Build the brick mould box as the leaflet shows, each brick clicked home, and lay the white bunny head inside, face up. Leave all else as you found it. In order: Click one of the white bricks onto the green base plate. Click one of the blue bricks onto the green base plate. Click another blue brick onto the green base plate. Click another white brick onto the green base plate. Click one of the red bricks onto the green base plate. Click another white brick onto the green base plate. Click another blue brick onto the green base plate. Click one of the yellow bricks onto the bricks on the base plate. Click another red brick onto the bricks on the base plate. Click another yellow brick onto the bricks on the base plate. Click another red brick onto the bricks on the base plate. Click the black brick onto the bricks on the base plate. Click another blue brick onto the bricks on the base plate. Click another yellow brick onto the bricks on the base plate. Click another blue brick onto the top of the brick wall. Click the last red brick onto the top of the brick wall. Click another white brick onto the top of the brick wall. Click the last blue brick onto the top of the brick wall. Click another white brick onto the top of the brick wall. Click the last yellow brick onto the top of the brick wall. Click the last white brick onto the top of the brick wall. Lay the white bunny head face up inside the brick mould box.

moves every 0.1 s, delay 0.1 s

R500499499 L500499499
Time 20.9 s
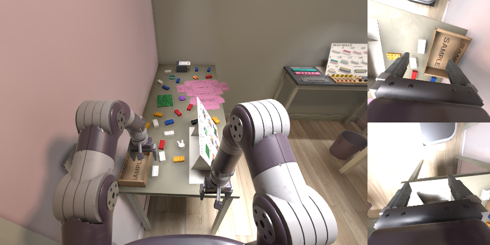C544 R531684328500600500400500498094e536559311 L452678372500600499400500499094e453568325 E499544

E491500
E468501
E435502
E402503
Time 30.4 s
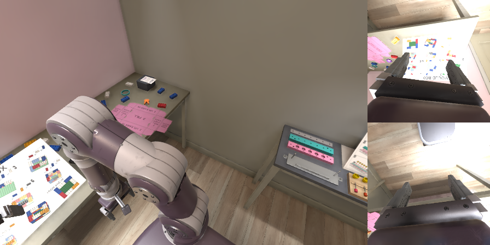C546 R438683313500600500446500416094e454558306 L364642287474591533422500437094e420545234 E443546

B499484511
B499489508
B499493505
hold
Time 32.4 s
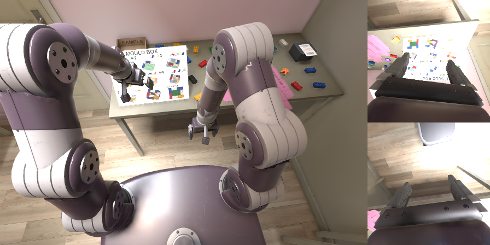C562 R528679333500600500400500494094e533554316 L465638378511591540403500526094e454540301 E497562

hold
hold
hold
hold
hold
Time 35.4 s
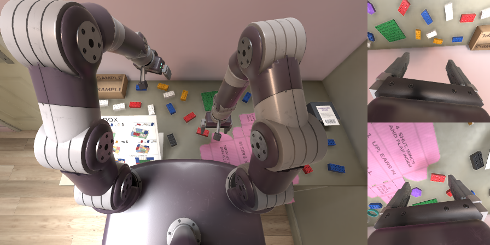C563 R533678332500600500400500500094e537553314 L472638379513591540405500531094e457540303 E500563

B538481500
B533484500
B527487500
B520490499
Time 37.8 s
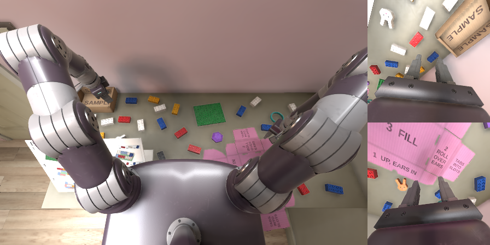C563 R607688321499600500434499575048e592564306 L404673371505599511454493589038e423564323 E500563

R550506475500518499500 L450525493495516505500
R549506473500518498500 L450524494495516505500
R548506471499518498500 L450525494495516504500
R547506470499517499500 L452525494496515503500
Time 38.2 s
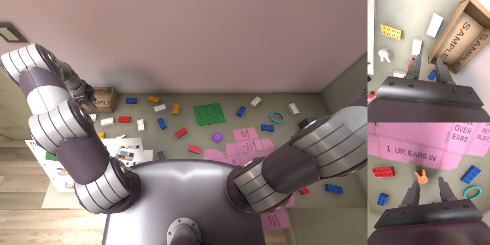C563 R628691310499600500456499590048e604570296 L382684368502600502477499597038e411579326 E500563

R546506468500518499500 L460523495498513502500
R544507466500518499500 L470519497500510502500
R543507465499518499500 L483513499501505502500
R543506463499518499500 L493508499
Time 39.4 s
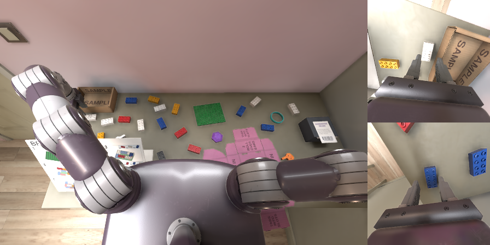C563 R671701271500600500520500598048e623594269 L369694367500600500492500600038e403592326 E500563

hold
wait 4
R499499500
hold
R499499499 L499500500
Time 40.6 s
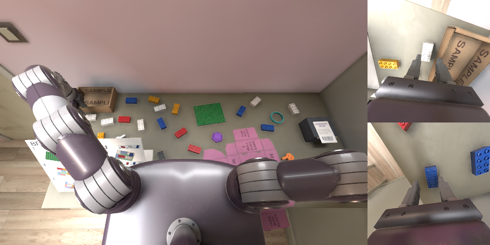C563 R671701271500600500520500598048e623594269 L369694367500600500492500600038e403592326 E500563

L502507497500500500500
L502514496
L501521497
L499525499
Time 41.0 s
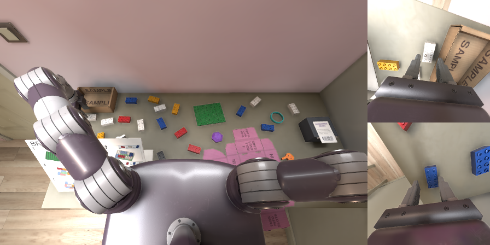C563 R671701271500600500520500598048e623594269 L370699366500600500492500600041e403594327 E500563

L499526500
L499524500
L500518499
L500511499
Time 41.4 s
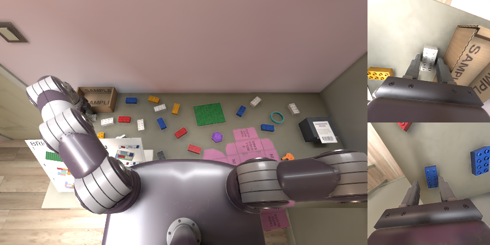C563 R671701271500600500520500598048e623594268 L370710366500600500492500600041e402604327 E500563

hold
hold
L499500499500500500460
hold
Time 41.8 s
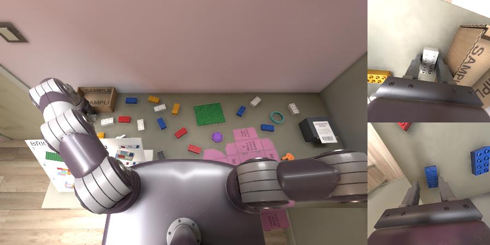C563 R671701271500600500520500598048e623594269 L370712366500600500492500600032e402606328 E500563

hold
hold
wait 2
L500489499
L500478499
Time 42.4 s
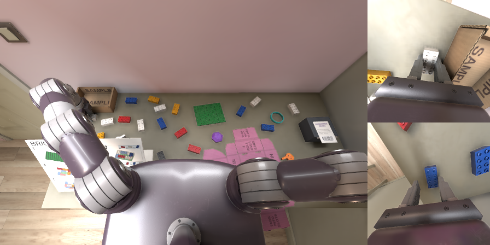C563 R671701271500600500520500598048e623594269 L370712366500600500492500600030e402606328 E500563

L500467500
L501462499
L507468499500498499500
L515479498500495499500
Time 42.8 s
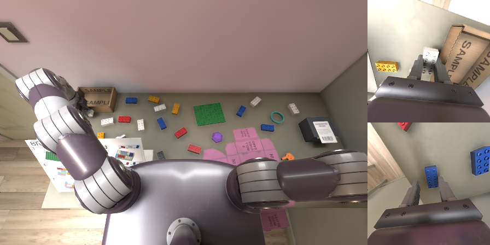C563 R671701271500600500520500598048e623594269 L370697366499600500492499600030e403595327 E500563

L529490497499490500500
L542496497499486500500
L551499497500484499500
L555500496500483499500
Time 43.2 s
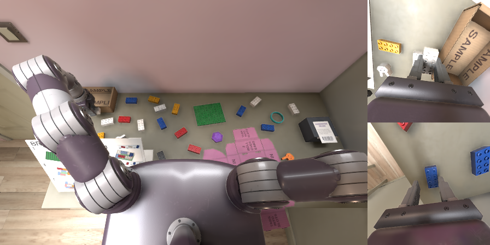C563 R671701271500600500520500598048e623594268 L388694365499600500472500596030e413582328 E500563

L555500497500482499500
L555500498500482499500
L554500499500483499500
L555500500500483499500
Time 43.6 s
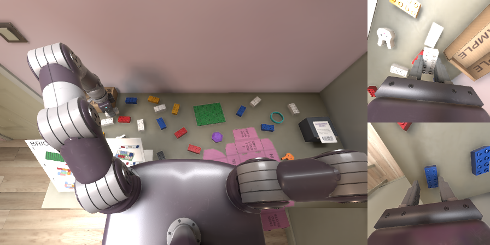C563 R671701271500600500520500598048e623594269 L409694365499600500451499587030e423577330 E500563

L555500501500483499500
L555500502500483499500
L554500503500482498500
L555500503500482498500
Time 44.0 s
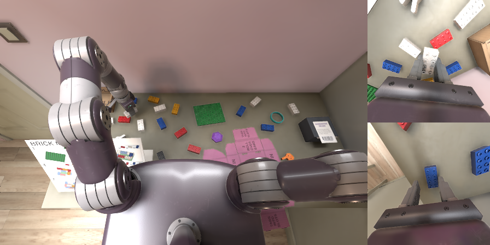C563 R671701271500600500520500598048e623594269 L433694365499600500430499571030e438575333 E500563

L555499504500482499500
L555499505500483499500
L555500506500483499500
L554500506500483499500
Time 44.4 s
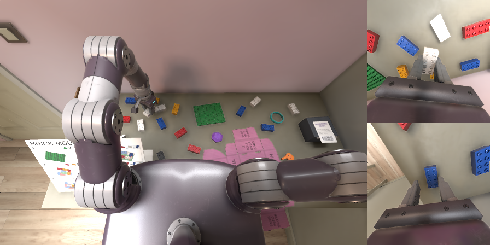C563 R671701271500600500520500598048e623594269 L457694367499600500413499550030e454574334 E500563

L554500507500482499500
L555499508501482498500
L555499509501483498500
L555499510500483499500
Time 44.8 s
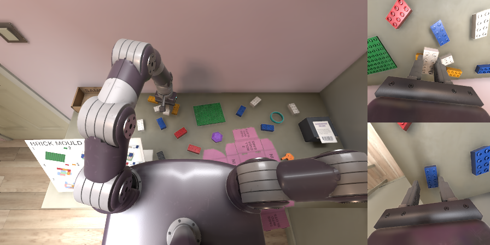C563 R671701271500600500520500598048e623594268 L481694370499600500403499525030e469577334 E500563

L554499510500482499500
L554500511500483499500
L552503511500484499500
L547507510501485499500
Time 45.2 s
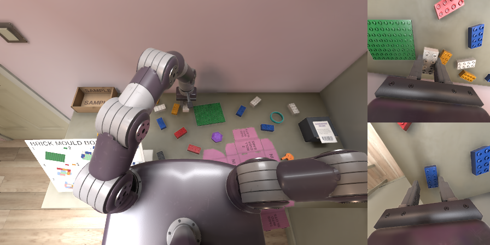C563 R671701271500600500520500598048e622593269 L507694376499600499400499496030e486587333 E500563

L535511508501488498500
L522514505501493498500
L509513502500497499500
L502509501
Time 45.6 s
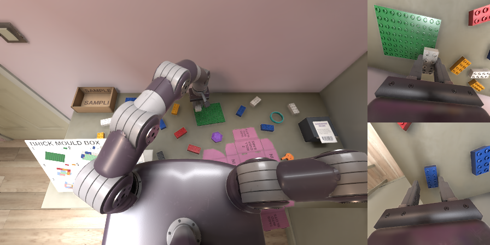C563 R670701271500600500520500598048e622593268 L518700378500600500401500484030e491596333 E500563

L500504500
hold
hold
hold
hold
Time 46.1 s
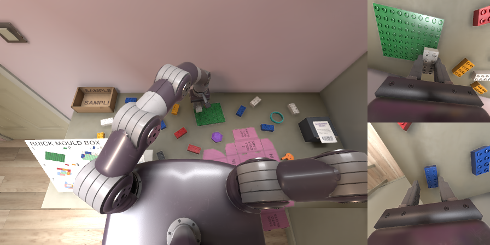C563 R671701271500600500520500598048e622593268 L518701378500600500401500484030e491598333 E500563

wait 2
R500502501 L497506500
R500505503500501500500 L495512500
R500510504500502500500 L496514500501500500500
R501513504 L498513500
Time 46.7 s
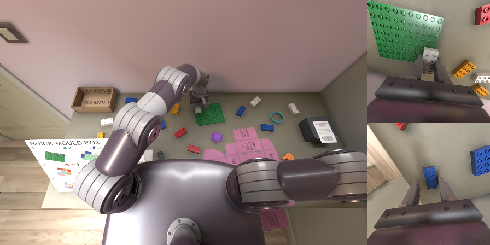C563 R671703272500600500521500598048e623595269 L517705379500600500401500484030e491600334 E500563

R500514502 L499510499
R499512500 L500505499
R499508500 L500503499
R499504499 L499502499
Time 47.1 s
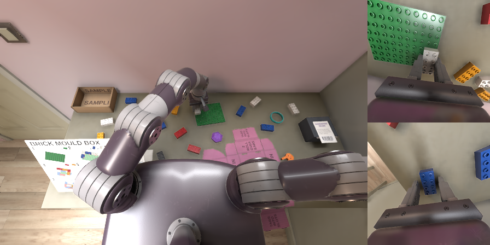C563 R671710273500600500522500598048e623601270 L517709379500600500401500484030e491604334 E500563

R499501499 L499504499
R499499499501500500460 L499506499
R499499500501500500460 L499511499
R500499500500500500460 L499515499
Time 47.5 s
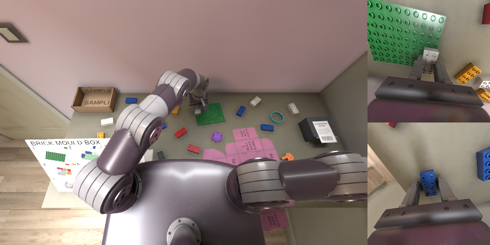C563 R671710273500600501522499598034e624602270 L517710380500600500401500484030e491605335 E500563

R500499501499500500490 L498516499502500500500
R500499502499500500490 L498514499503500500500
R499500502500500499490 L498513499499500500500
L498512499495500499500
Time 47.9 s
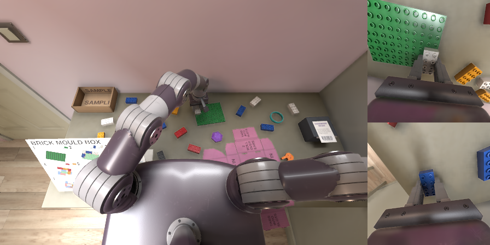C563 R672710274500600500522500598030e624602271 L517710380500600501401500484030e492606335 E500563

L499507499497500499500
L499502499500500499500
L499501498
hold
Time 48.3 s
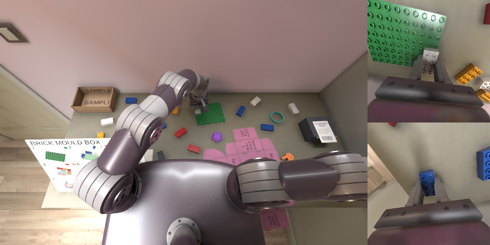C563 R671710273500600500522500598030e624602270 L517710379500600501401500484030e492606334 E500563

R499500500
hold
L499501499500500500516
hold
hold
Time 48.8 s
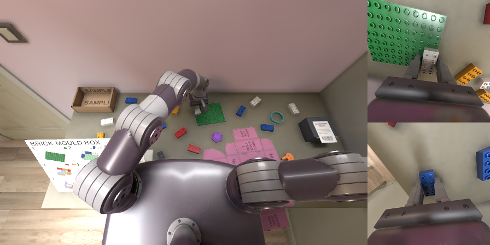C563 R671710273500600500522500598030e624602270 L517711379500600501401500484046e492605334 E500563

hold
R499498500 L499498499
R499491500 L499489499
R498482500 L498479499
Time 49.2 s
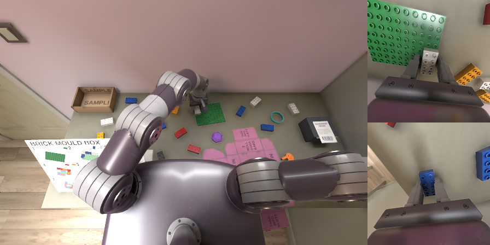C563 R671709273501600500522500598030e623600270 L517709379500600501401500484046e491604334 E500563

R493474503 L492473500500498500500
R487472507500499501500 L485471501499495500500
R476481516500498501500 L474480503499489500500
R466492525500498501500 L463492504500485500500
